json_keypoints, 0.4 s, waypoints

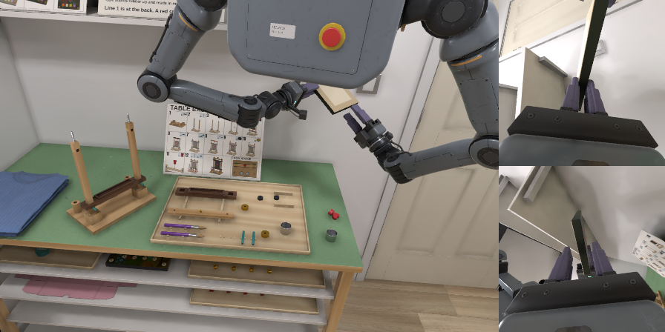R 390 -95 1172, 39 77 51, 34 39 -86, 38. L 383 51 1236, 87 -48 10, 32 40 -86, 15. Base. Camera -740 -154 1593, 80 30 -52, 38 -92 5
{"right": {"points": [343.2, -186.8, 1111.0, 380.6, -106.0, 1196.6, 400.2, -83.1, 1146.6]}, "left": {"points": [278.3, 108.7, 1223.9, 388.6, 58.4, 1220.4, 377.5, 44.2, 1250.9]}, "base": [0.0, 0.0, 0.000]}

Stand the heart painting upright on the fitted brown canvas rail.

{"right": {"points": [355.1, -165.5, 1125.5, 392.5, -84.8, 1211.2, 412.4, -61.9, 1160.9]}, "left": {"points": [278.6, 108.6, 1223.9, 386.5, 55.1, 1227.4, 380.1, 47.2, 1244.7]}, "base": [-0.2, 0.1, 0.000]}
